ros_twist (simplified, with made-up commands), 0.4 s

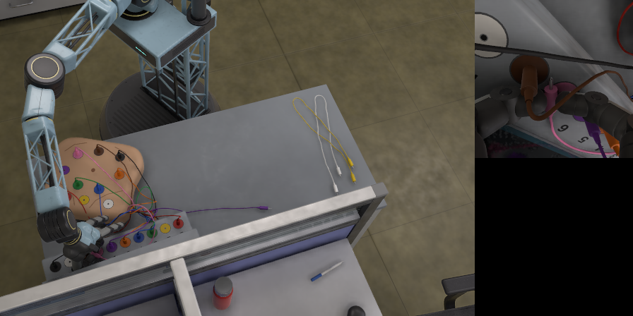R 762 552 106, -17 13 -98, -94 -31 12, 7, tips 0 -19 156, 30 114 166, 0 12 156, -30 114 166. Base. Camera 952 1186 1811, -39 -28 -88, -67 74 6

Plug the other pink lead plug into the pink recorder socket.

twist: {linear: {x: -0.013, y: 0.005, z: -0.002}, angular: {x: -0.24, y: -0.07, z: -0.07}}
gripper: {position: 0.006}
thumb: {thumb_x: 0.000, thumb_y: 0.000, thumb_z: 0.003}
index: {index_x: 0.000, index_y: -0.023, index_z: 0.013}
middle: {middle_x: 0.000, middle_y: 0.001, middle_z: 0.005}
ring: {ring_x: 0.000, ring_y: -0.013, ring_z: 0.008}
cmd_vel: {linear: {x: 0.000, y: 0.000}, angular: {z: 0.000}}
